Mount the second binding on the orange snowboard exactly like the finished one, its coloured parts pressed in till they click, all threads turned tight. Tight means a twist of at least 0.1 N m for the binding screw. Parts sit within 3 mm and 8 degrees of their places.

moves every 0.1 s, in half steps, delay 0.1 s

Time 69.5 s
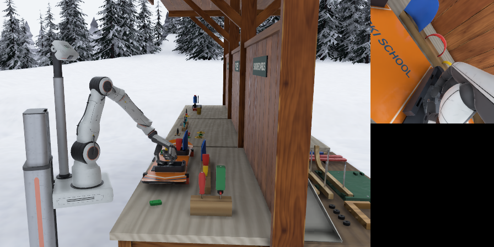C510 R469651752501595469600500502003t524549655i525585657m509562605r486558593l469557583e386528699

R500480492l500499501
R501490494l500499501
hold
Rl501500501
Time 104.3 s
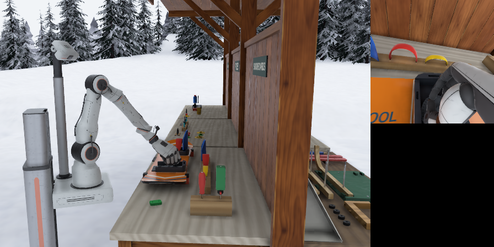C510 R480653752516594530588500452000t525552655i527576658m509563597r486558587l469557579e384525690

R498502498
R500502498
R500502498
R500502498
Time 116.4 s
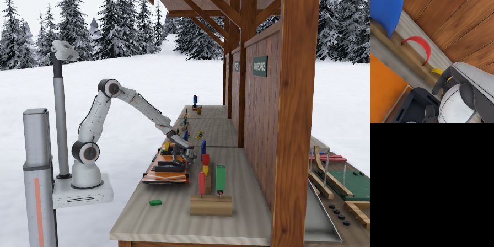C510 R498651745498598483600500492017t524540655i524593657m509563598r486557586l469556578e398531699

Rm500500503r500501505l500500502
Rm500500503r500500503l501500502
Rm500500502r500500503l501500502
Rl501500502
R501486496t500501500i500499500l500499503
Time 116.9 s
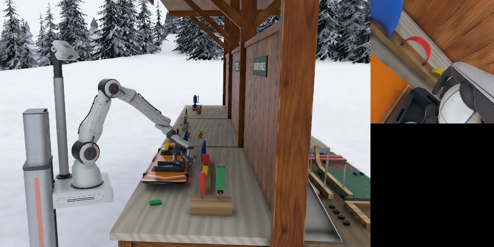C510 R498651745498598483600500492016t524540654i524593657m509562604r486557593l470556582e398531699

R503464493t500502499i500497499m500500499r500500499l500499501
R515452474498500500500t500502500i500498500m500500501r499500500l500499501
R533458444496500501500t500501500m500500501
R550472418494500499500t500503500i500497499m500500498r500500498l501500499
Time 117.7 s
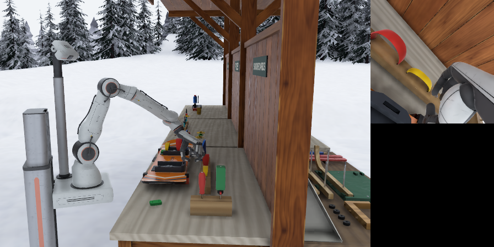C510 R512641724498597477600501493010t524544655i525589656m509562604r486557594l470555584e399529692

R556520407492498500500t501504499i501496499m500500498r500501497l500501498
R552532416491498498500t500501500i500499500m500500501r500500501l501500500
R544546428491500498500t500503499i500497499m500500499r500500499l501500499
R530550449493500497500t499498501i499502501m500500502r500500502l500500502
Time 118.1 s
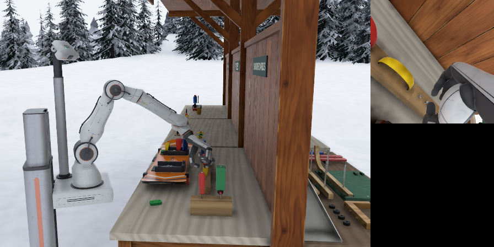C510 R524645704497596472600501493006t525546654i525587655m509561604r486557592l470556583e407532689

R514548477l500500501
R501540494t500498501r500500501
R498532500
R498518500
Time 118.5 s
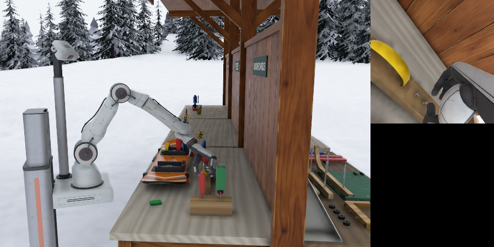C510 R528657697497595469600501493009t524545654i525589656m509561605r486557594l470555585e414537689

hold
hold
hold
hold
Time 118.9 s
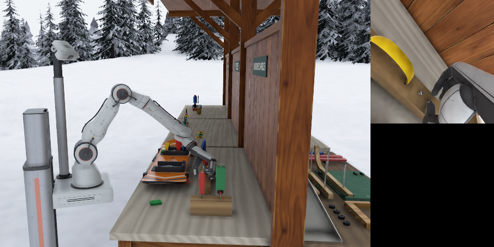C510 R528658697498595469600500493009t524545654i525589657m509561605r486557594l470555585e415537689

hold
R498498500
hold
R500498500
R500498500
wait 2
R498498500
R496498501t500504500i500497500
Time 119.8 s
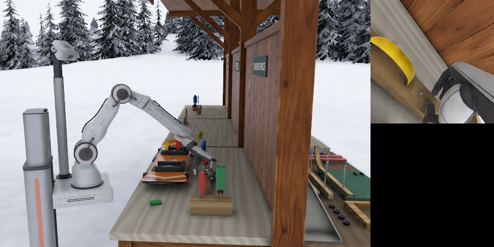C510 R529658697498595469600500493009t524545654i525589657m509561605r486557594l470555585e415537689

Rt500506500i501495500
hold
Ri501495500
Rt500502500i500495500
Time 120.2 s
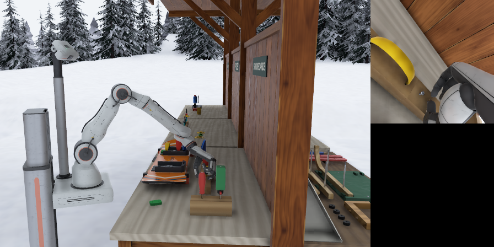C510 R528658697498595469600500493001t524550654i526584657m509561605r486557594l470555585e415537690

Rt500502500i500495500
Rt500503500i500495500
Rt500503500i501495500
Rt500504500i501495500
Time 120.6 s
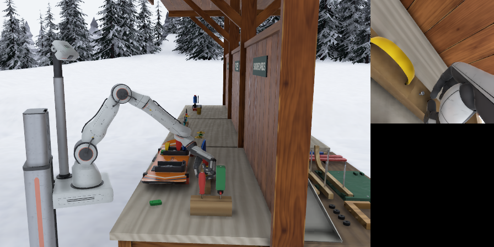C510 R528658697498595469600500493000t524553655i526579657m509561605r486557594l470555585e415537690

Rt500500499i500499499
Rt500502498i500498498m500500498r500500497l501500498
Rm500500496r500500496l501500496
Rt501503499i501497499m500499495r500500496
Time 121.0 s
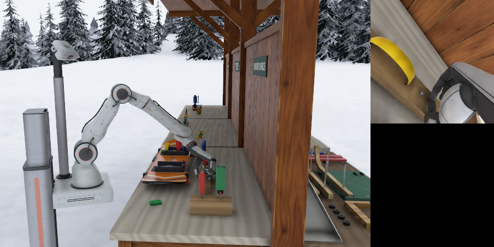C510 R528658697498595469600500493000t524553654i526578657m509562604r486557592l470555583e415537690

Rm500500495r500500496l500501497
hold
Ri500497499m500501497r500501497l500501498
R498496498
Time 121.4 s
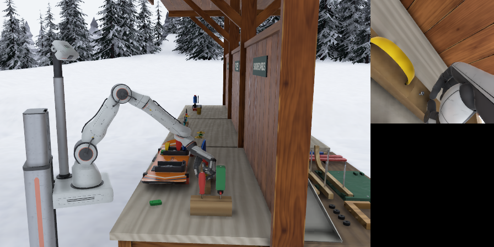C510 R528658697498595469600500493000t524553655i527577657m509562598r486557588l470556580e415537690

R498492498
R500488498
R500486500
R498482500
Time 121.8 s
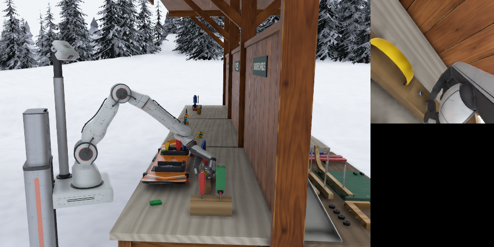C510 R528657697498595469600500493000t525553655i526577657m509562597r486558587l470557579e414536689

R498478500
R498476498
R500484498
hold
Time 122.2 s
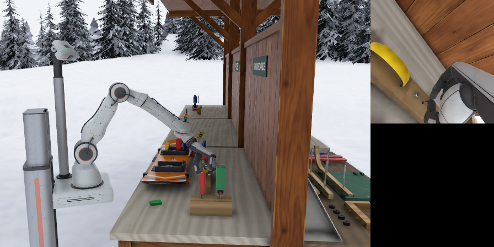C510 R528652698498595469600500493000t525553655i526577657m509562597r486558587l470557579e412535689

hold
hold
R480496514500496500500
R460492533500492500500
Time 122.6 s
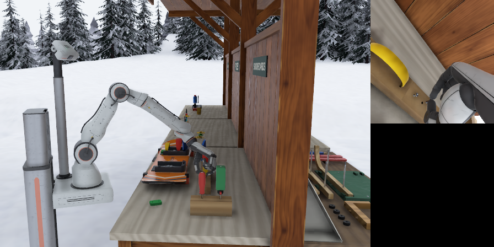C510 R527652699498595469600500494000t525553655i526577657m509562597r486558587l470557579e411535689

R439484551500490500500
R429480560500488500500
R424476567500486500500
R422476567500484502500
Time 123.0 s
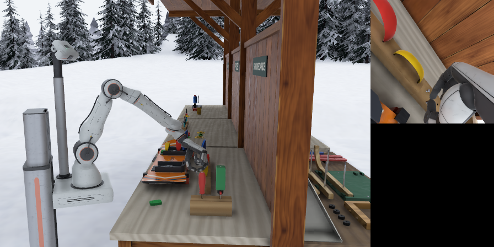C510 R513648712502595469600499504000t525553655i526577657m509562597r486558587l470557579e400529690

R418476570500484502500
R420476568500486502500
R418478570501484504500
R418486570501484504500
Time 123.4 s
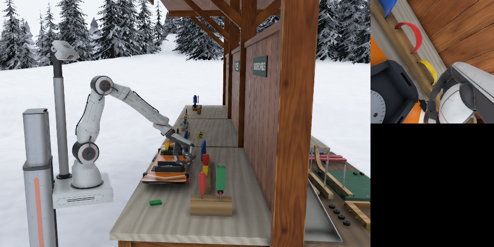C510 R496643727506595469599499516000t525553655i526577657m509562597r486558587l470557579e387525688

R420500568501486504500
R427512562501486504500
R448524543503488504500
R466530525502492502500
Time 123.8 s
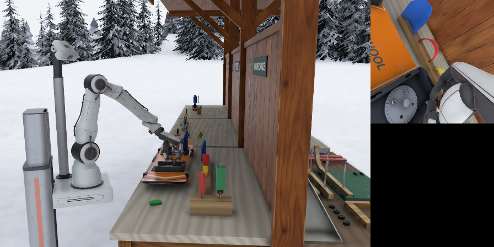C510 R481645740509595469597499526000t525553655i526577657m509562597r486558587l470557579e382525688

R484520511
hold
R500500498
R500500498500500502500
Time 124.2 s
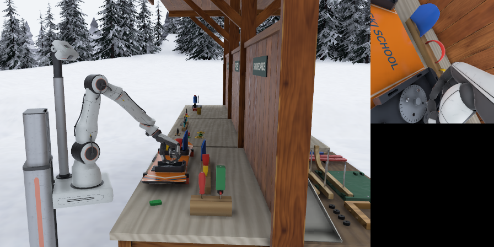C510 R479648742509595470596499528000t525553655i526577657m509562597r486558587l470557579e383525689

hold
hold
R500506498
R499514496
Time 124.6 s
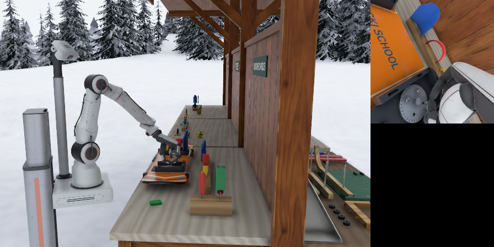C510 R479649742508595470596500528000t525553655i526577657m509562597r486558587l470557579e383525689

R499516496
R500512498
R500510500
R500508498
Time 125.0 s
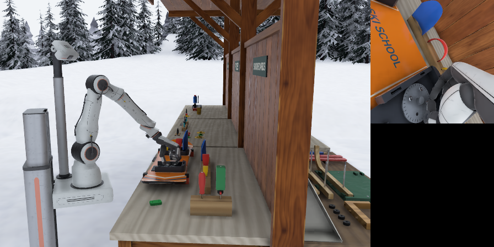C510 R479652742508595470596500528000t525553655i526577657m509562597r486558587l470557579e384525691

R500504498
hold
hold
R498500498
hold
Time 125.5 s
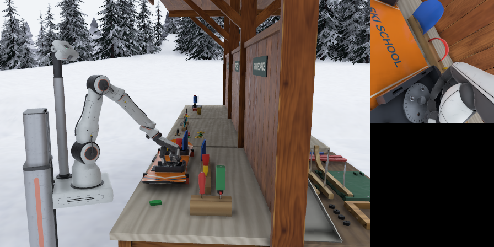C510 R479653742509595470596500528000t525553655i526577657m509562597r486558587l470557579e385526691

R498502498
hold
R498502498
hold
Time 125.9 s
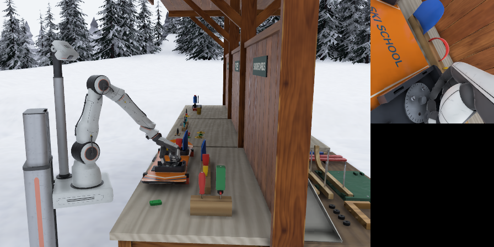C510 R479654742509595470596500528000t525553655i526577657m509562597r486558587l470557579e385526692

R500502498
hold
hold
hold
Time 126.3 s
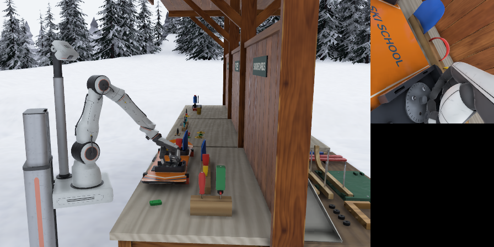C510 R479654742508595470596500528000t525552655i526577657m509562597r486558587l470557579e386526692

R499500496
hold
R499500494
R501500494
R501500496
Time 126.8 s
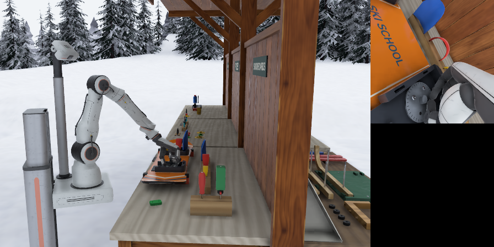C510 R479654741509595470596500528000t525553655i526577657m509562597r486558587l470557579e385526692

hold
R500500500
R500500502
R498500502
hold
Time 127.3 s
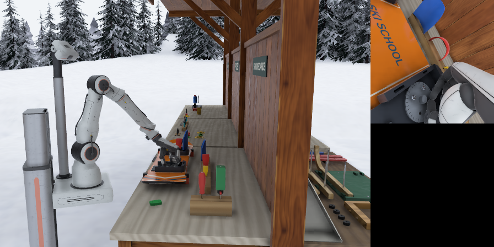C510 R479655741508595470596500528000t524552655i526577657m509562597r486558587l470557579e386526692

R496498501
R496498499
R495500497
R497500496
R499500496
